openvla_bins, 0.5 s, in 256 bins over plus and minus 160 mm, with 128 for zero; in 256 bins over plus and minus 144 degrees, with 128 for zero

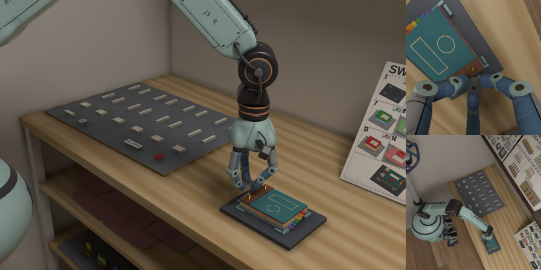R 96 96 952, -2 90 44, -94 -17 31, 20, tips 0 -16 147, 15 10 146, -17 9 146. Base. Camera 580, 2 -90 -44

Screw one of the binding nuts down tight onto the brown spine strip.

129 131 123 128 128 128 9 128 128 128 128 128 128 128 128 128 128 128 128
